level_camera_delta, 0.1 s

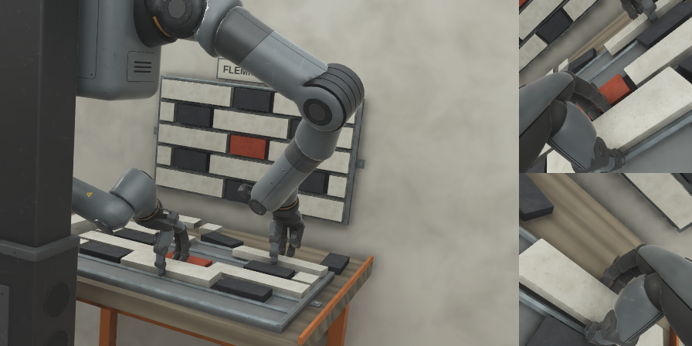R 94 462 1360, -3 100 -9, 41 10 91, 51, tips 17 12 124, 27 80 125, 6 80 125, -14 42 56. L -151 462 1243, 6 100 8, -41 10 -91, 51, tips 16 -13 124, 27 -81 125, 6 -81 125, -14 -43 57. Base. Camera 489, 2 19 98, 100 -10 0

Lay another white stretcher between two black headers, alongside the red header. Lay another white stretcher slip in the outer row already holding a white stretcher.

R499490500500500500502t500499500i500502500m500501500r500500500 L499489499500500500502t500501500i500498500m500498500r500500500 B500500500
